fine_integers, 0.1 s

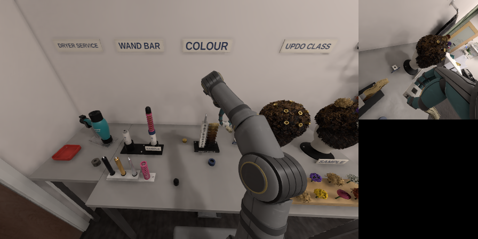R 482 -39 246, -1 4 -100, 11 -99 -4, 25, tips 13 20 104, 18 58 105, 4 57 105. Base. Camera 28 162 576, 82 3 -58, 3 -100 0
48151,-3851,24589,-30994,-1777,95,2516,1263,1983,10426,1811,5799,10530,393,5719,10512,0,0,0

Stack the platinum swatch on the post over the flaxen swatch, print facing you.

49151,-3065,25865,-30736,-4132,135,1046,1363,3395,10059,1757,4891,10319,407,5174,10325,0,-3,0
